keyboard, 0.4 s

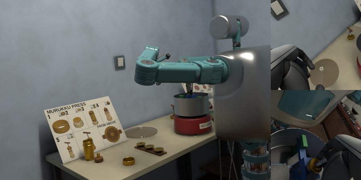R 308 300 1673, -1 100 -1, -2 -1 -100, 21, tips 17 22 107, 17 72 108, 7 43 74. L 92 201 1518, 23 97 11, 44 0 -90, 25, tips 16 -19 106, 16 -75 108, 6 -43 74. Base. Camera 528, -1 14 99, 100 10 0

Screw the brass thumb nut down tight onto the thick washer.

R> d1 s2 q28 x5 thumb 0 -1 0 index 1 -7 0
